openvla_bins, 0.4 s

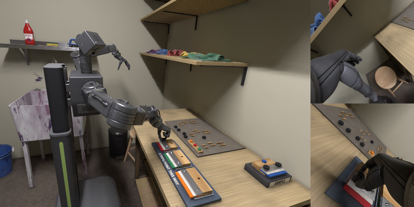R 47 208 983, -6 95 31, 93 -7 37, 10, tips 9 24 105, 16 55 106, 5 37 59, -8 35 53, -18 33 48. L -287 -314 1506, -6 95 31, -92 7 -39, 81, tips 13 10 103, 18 -89 104, 3 -90 105, -11 -90 102, -24 -88 86. Base. Camera 559, 6 -95 -31

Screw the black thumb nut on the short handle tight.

128 128 128 128 128 128 49 125 111 132 125 144 132 128 128 128 128 128 128 128 128 128 128 128 128 128 128 128 255 128 128 128 128 128 128 128 128 128 128 128 128 128 128 128 128 128 128
